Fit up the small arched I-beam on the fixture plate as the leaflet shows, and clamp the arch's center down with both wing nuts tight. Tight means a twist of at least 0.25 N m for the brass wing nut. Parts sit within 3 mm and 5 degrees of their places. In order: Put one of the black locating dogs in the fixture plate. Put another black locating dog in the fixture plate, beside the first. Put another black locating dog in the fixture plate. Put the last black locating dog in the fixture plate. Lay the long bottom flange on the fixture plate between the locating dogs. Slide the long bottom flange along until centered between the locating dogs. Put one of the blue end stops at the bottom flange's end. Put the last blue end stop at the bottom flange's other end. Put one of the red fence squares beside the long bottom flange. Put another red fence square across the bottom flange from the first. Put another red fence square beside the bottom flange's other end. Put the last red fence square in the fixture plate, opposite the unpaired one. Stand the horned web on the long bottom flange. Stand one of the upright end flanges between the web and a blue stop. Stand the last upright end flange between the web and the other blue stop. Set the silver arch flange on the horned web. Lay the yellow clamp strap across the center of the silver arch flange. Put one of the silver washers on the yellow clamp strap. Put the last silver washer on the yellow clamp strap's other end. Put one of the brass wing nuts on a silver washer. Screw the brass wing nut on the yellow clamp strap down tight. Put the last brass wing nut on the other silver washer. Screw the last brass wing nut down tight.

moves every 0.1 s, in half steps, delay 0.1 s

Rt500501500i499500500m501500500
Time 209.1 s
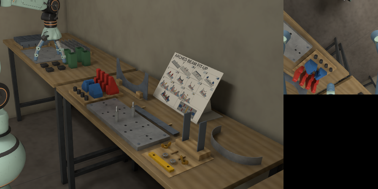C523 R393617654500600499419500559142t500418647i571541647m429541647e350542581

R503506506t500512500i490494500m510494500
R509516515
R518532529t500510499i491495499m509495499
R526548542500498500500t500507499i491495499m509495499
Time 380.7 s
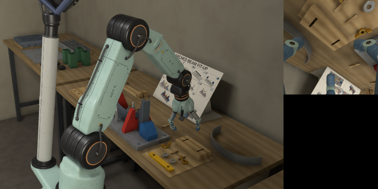C523 R555664578519595526420500560089t500442647i543525647m457524647e491551512

R603544528483438507500t500509500i490494492m511494490
R600550527481432506500t500509500i489494487m511494488
R597554521480430504500t500511495i490494489m509495491
R588554515480434502500t500512491i496497494m503498495
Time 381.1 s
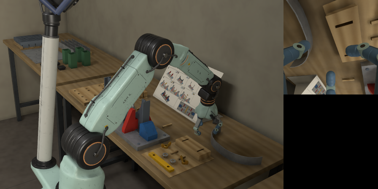C523 R577674583502598518402499518060t500453647i530517637m472516636e512568524

R579556508481438497500t500512488i497498498m502499498
R560548505485444495500t500512490i498499499m502499499
R539536503487454494500t500510497i492496496m508496496
R521526502489466496500t500496504i498499500m501499500
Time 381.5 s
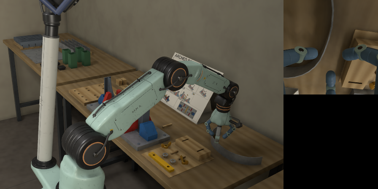C523 R592685584497600504404499473043t500470634i525515633m475514632e527591533

R509516503493476497500t500497501i500500501
R502508502497488496500t500500497
R500502500500496498500
Rt500502498i500500499m501500500
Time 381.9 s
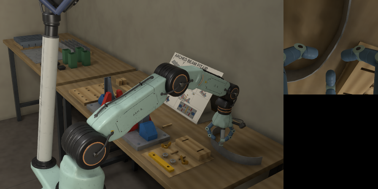C523 R594688584499600500409499459041t500469634i524514633m476514632e529597535

Rt500506497i490494494m511494495
Rt500503499i496497500m504498500
R500508500t500506500m503498501
R502518500i499499503m502499503
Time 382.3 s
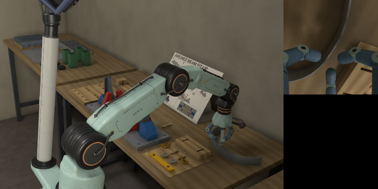C523 R594688584499600500409499459030t500474632i518510631m482511631e529597535

R502528500i497498501
R502534500t500504500i496498500m504498500
R500530498t500505500i495498500m505497500
R500522498i496498500m505497500
